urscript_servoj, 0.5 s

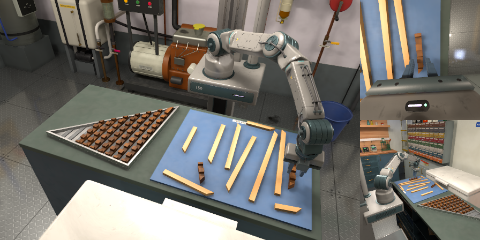R joints -50 67 -34 52 38 79 21, 571 408 64, -20 0 -98, 0 100 0, 30. Torso joints 513. Base. Camera 1286 243 791, -73 -27 -63, -35 94 0
servoj([-0.8692, 1.1746, -0.5896, 0.9068, 0.6619, 1.3847, 0.3589])
rq_move(186)
set_torso([0.513])
set_base([0.000, 0.000, 0.0000])

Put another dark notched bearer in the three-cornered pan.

servoj([-0.8582, 1.2206, -0.5724, 0.8874, 0.6661, 1.3623, 0.3603])
rq_move(255)
set_base([0.000, 0.000, 0.0004])
